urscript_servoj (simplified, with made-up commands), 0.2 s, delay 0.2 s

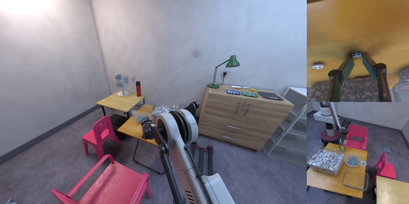R joints -43 64 135 -22 69 48, 734 546 15, 50 0 -86, 0 100 0, 19. Torso joints 132. Base. Camera 63 237 755, 80 36 -48, 41 -91 0
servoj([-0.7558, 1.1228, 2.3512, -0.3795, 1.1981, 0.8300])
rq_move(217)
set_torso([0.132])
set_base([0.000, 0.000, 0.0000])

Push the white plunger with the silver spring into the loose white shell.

servoj([-0.7230, 1.0958, 2.3457, -0.3684, 1.1876, 0.7977])
rq_move(229)
set_base([0.000, 0.000, -0.0001])
